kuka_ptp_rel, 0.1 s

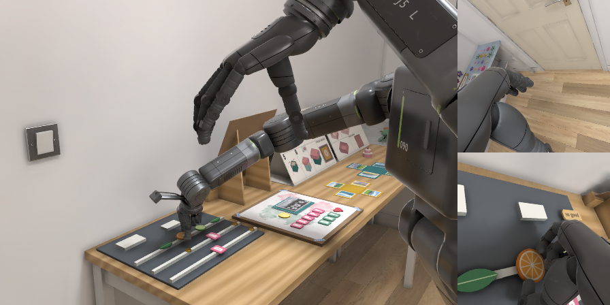R joints 63 35 -88 59 41 -81 117, 550 -387 18, 0 0 -100, 18 -98 0, 26, tips 16 18 107, 16 74 108, 6 44 67, -10 41 59, -21 40 54. L joints 94 59 -49 113 79 -107 46, 420 285 494, 0 0 -100, -100 0 0, 96, tips 15 12 123, 21 -106 124, 4 -106 125, -13 -107 122, -28 -104 102. Torso joints 385. Base. Camera 473 798 609, -4 -96 -27, -100 5 0

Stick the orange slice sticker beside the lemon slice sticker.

R: PTP_REL {A1 0.27, A2 2.26, A3 0.25, A4 3.54, A5 0.02, A6 -1.30, A7 0.49}
R: GRIP(11.5)
R: SET_thumb({thumb_x 0.8, thumb_y 1.3, thumb_z -0.9})
R: SET_ring({ring_x 0.0, ring_y 0.7, ring_z -1.4})
R: SET_little({little_x -0.1, little_y 0.4, little_z -0.9})
L: PTP_REL {A1 0.02, A2 0.01, A3 0.02, A4 0.05, A5 0.03, A6 -0.03, A7 0.04}
